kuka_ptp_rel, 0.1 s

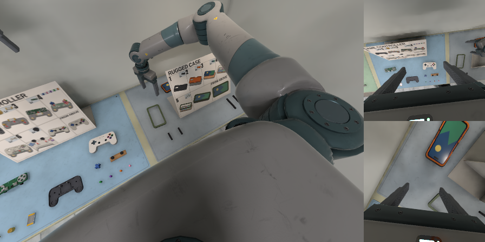R joints 87 22 -113 78 -88 65 -60, 683 -142 71, 1 0 -100, -90 -43 0, 102. L joints 100 34 -72 72 91 -115 40, 696 283 469, 0 0 -100, 0 -100 0, 128. Torso joints 797. Base. Head -32 63. Camera 111 -33 699, 38 -24 -89, -52 -85 0

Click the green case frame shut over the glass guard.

R: PTP_REL {A1 0.13, A2 -0.19, A3 -0.10, A4 1.29, A5 -0.56, A6 0.07, A7 -2.19}
